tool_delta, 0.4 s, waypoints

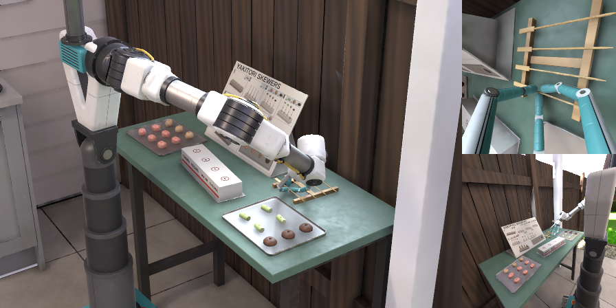R 172 1135 2021, -16 77 62, 1 63 -78, 7, tips 0 -10 199, 8 5 199, -8 5 199. Base. Camera 1156, -1 45 89, 100 1 0

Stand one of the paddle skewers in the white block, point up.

R500500501500500500507t500496500i503501501m497501501 B500500500
